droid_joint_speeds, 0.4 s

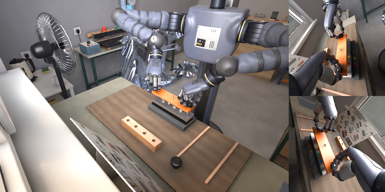R joints 102 49 -110 132 54 -58 67, 443 -104 139, -1 0 -100, 88 48 0, 22, tips 16 29 124, 24 67 126, 6 64 125, -10 42 56, -22 42 51. L joints 102 46 -111 111 103 -39 -15, 477 84 138, 0 1 -100, -29 96 1, 23, tips 15 -27 124, 23 -65 125, 6 -66 125, -10 -43 56, -22 -42 51. Torso joints 645. Base. Camera 1083 280 596, -67 -48 -57, -58 81 -1

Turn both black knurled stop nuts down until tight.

[-0.12, -0.60, 0.17, -0.04, 0.05, -1.34, 1.83, 0.93, 0.000, 0.000, 0.000, 0.000, 0.000, 0.000, 0.000, 0.000, 0.000, 0.000, 0.000, 0.000, 0.000, 0.000, 0.000, -0.51, -0.31, 0.67, -0.73, 0.76, -1.19, -2.08, 0.93, 0.004, -0.029, -0.009, -0.001, 0.014, -0.004, 0.000, 0.011, -0.005, 0.000, 0.000, 0.000, 0.000, 0.000, 0.000, -0.001, 0.000, 0.000, 0.000]
